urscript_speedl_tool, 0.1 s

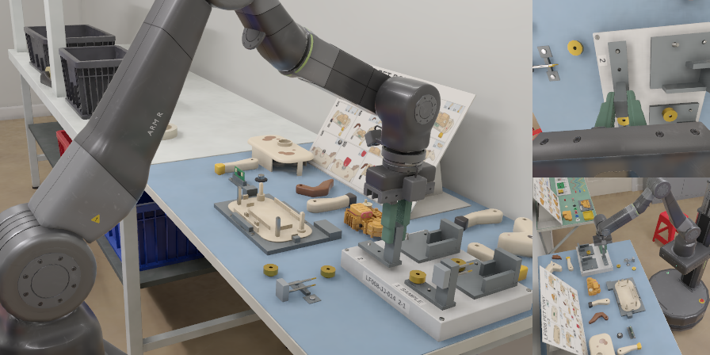R 229 446 925, 0 100 0, 88 0 48, 16. Base. Camera 545, 1 36 93, 100 -3 0

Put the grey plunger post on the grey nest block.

speedl(in_tool([0.000, 0.001, 0.020, 0.00, 0.00, 0.00]), a=5)
rq_move(238)
set_base([0.000, 0.000, 0.00])
